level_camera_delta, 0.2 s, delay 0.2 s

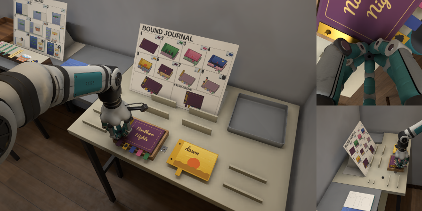R -162 649 500, 0 100 0, -78 0 -62, 14, tips 0 -14 146, 13 -5 146, 9 12 146, -8 12 146, -14 -4 146. Base. Camera 703, -2 72 70, 100 3 0

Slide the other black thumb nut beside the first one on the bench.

R500493500500450500487t500505497i492503495m495494496r503494497l508503496 B500500500
